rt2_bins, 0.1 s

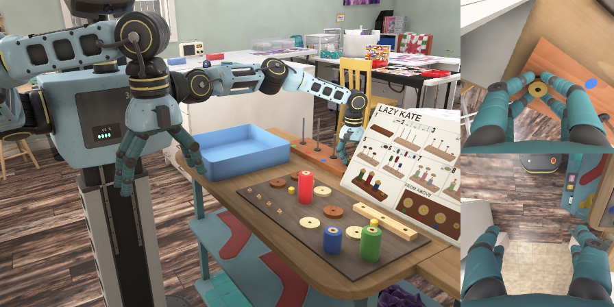R 508 -43 1154, 0 0 -100, 0 100 0, 112, tips 19 -66 131, 19 66 131, -19 66 131, -19 -66 131. L 222 769 868, 0 0 -100, -90 -45 0, 7, tips 18 12 131, 19 -11 131, -19 -12 131, -19 12 131. Base. Camera 1049 -229 1408, -80 48 -37, 53 85 -5

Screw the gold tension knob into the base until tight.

0 128 128 128 128 128 128 0 128 128 128 128 128 128 128 128 128 128 128 128 128 128 128 128 128 128 250 128 132 128 128 129 128 128 126 128 128 131 128 128 128 128
